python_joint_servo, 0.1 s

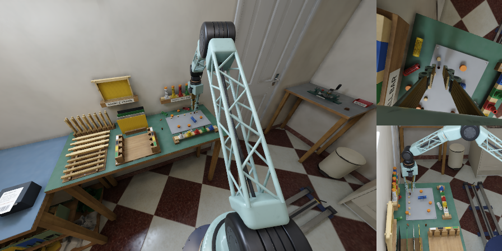R joints 15 55 71 0 55 66, 960 -242 62, -2 0 -100, -98 -17 2, 26. Torso joints 160. Camera 59 179 710, 70 -28 -66, -37 -93 0
arm.servo_j([0.253, 0.959, 1.232, -0.006, 0.967, 1.146])
arm.gripper.move(0.026)
torso.move(0.160)

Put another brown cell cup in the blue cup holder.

arm.servo_j([0.254, 0.954, 1.248, -0.001, 0.944, 1.143])
